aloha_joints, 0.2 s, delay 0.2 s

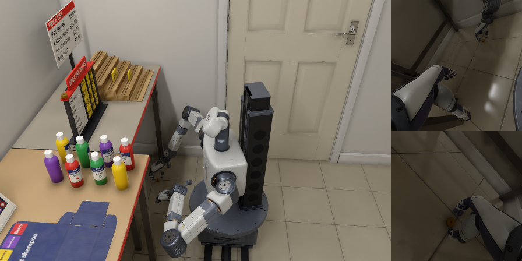R joints 37 77 -96 88 -29 -12 119, 392 -494 39, 0 1 -100, 100 1 0, 44, tips 15 18 124, 24 77 125, 6 76 125, -10 40 66, -22 39 59. L joints 73 33 -97 137 37 -68 59, 344 -10 291, 1 0 -100, -62 78 0, 96, tips 15 12 123, 21 -106 124, 4 -106 125, -13 -107 122, -28 -104 102. Torso joints 86. Base. Camera 379 1358 1855, -12 -78 -61, -99 16 -2
[1.279, 0.584, -1.701, 2.387, 0.642, -1.184, 1.037, 1.00, 0.015, 0.012, 0.123, 0.021, -0.106, 0.124, 0.004, -0.106, 0.125, -0.013, -0.107, 0.122, -0.028, -0.104, 0.102, 0.644, 1.344, -1.677, 1.538, -0.502, -0.213, 2.084, 0.46, 0.015, 0.018, 0.124, 0.024, 0.077, 0.125, 0.006, 0.076, 0.125, -0.010, 0.040, 0.066, -0.022, 0.039, 0.059, 0.086, 0.000, 0.000, 0.000]

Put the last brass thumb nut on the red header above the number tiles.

[1.280, 0.584, -1.701, 2.387, 0.643, -1.184, 1.037, 1.00, 0.015, 0.012, 0.123, 0.021, -0.106, 0.124, 0.004, -0.106, 0.125, -0.013, -0.107, 0.122, -0.028, -0.104, 0.102, 0.613, 1.335, -1.650, 1.525, -0.541, -0.216, 2.116, 0.46, 0.015, 0.019, 0.124, 0.024, 0.075, 0.125, 0.006, 0.075, 0.125, -0.010, 0.040, 0.066, -0.021, 0.039, 0.060, 0.085, 0.000, 0.000, 0.000]
